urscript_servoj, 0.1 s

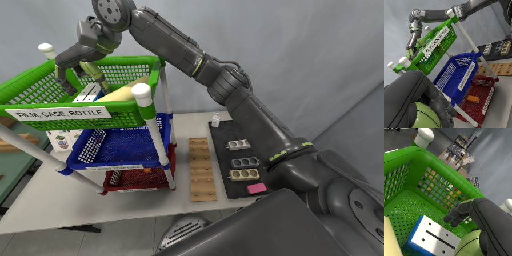R joints 92 7 -57 75 88 -73 -4, 499 125 493, 4 21 -98, 30 93 21, 74, tips 15 -1 125, 24 88 126, 6 88 126, -10 42 57, -22 41 52. L joints 112 115 -66 107 145 -101 -42, 198 424 500, 15 -27 -95, -48 82 -30, 0, tips 21 -44 80, 17 -48 124, 6 -44 74, -10 -40 66, -22 -39 59. Torso joints 467. Base. Head -22 48. Camera 95 -26 694, 62 -25 -74, -38 -93 0
servoj([1.6075, 0.1235, -1.0009, 1.3160, 1.5443, -1.2765, -0.0754]) # right
rq_move(59) # right
set_thumb([0.015, -0.001, 0.125]) # right
set_index([0.024, 0.088, 0.126]) # right
set_middle([0.006, 0.088, 0.126]) # right
set_ring([-0.010, 0.042, 0.057]) # right
set_little([-0.022, 0.041, 0.052]) # right
servoj([1.9496, 2.0043, -1.1510, 1.8609, 2.5258, -1.7691, -0.7392]) # left
rq_move(255) # left
set_thumb([0.021, -0.044, 0.080]) # left
set_index([0.017, -0.048, 0.124]) # left
set_middle([0.006, -0.044, 0.074]) # left
set_ring([-0.010, -0.040, 0.066]) # left
set_little([-0.022, -0.039, 0.059]) # left
set_torso([0.467])
set_base([0.000, 0.000, 0.0000])
set_head([-0.3846, 0.8375])

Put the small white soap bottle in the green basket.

servoj([1.6507, 0.1050, -0.9818, 1.2722, 1.5609, -1.3069, -0.0772]) # right
rq_move(50) # right
set_thumb([0.015, 0.001, 0.125]) # right
set_index([0.024, 0.093, 0.125]) # right
set_middle([0.006, 0.094, 0.126]) # right
set_ring([-0.011, 0.041, 0.061]) # right
set_little([-0.021, 0.040, 0.056]) # right
set_thumb([0.022, -0.045, 0.081]) # left
set_index([0.017, -0.048, 0.125]) # left
set_little([-0.022, -0.038, 0.060]) # left
set_base([0.000, 0.000, -0.0001])
